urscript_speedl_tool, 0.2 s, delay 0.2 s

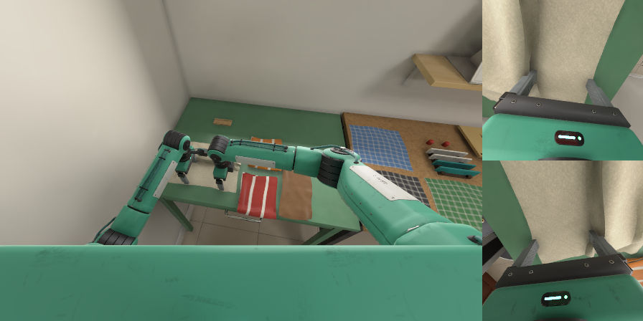R -72 709 405, 1 100 4, 19 -4 98, 104. L -227 710 435, 0 100 3, -18 3 -98, 102. Base. Head 0 55. Camera 1505, 0 82 57, 100 0 0

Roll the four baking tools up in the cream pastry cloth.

speedl(in_tool([-0.001, -0.013, -0.028, 0.00, 0.00, 0.00]), a=5) # right
rq_move(13) # right
speedl(in_tool([0.002, 0.012, -0.028, 0.00, 0.00, 0.00]), a=5) # left
rq_move(19) # left
set_base([0.000, 0.000, 0.00])
set_head([0.00, 0.00])
